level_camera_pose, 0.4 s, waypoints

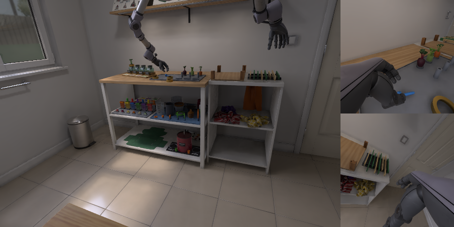R 626 75 1181, 0 100 0, 78 0 63, 96, tips 15 -12 123, 26 105 124, 5 106 125, -16 106 122, -40 102 103. L -60 278 1843, 43 83 -34, -63 1 -78, 35, tips 15 -22 124, 23 -72 125, 5 -72 126, -11 -40 66, -27 -38 59. Base. Camera 1206, -2 37 93, 100 6 0
R656519545500600500578500563096t500500500i500500500m500500500r500500500l500500500 L485569711543583466437501422035t500500500i500500500m500500500r500500500l500500500 B500500500

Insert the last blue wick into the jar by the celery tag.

L485580710543583464436500423035
